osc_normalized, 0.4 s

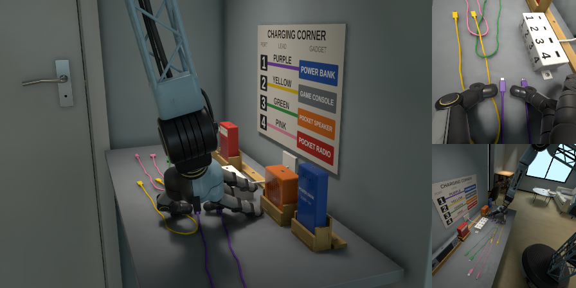R 629 370 10, -6 64 -77, 98 19 8, 22, tips 0 -24 158, 30 123 159, 0 21 160, -30 124 157. Camera 773 -484 393, -11 96 -27, 99 11 -2

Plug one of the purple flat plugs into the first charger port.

[-0.001, 0.000, -0.009, 0.000, 0.000, 0.000, 0.80, 0.000, 0.001, 0.000, 0.000, 0.000, 0.000, 0.000, -0.033, -0.001, 0.000, 0.000, 0.000]
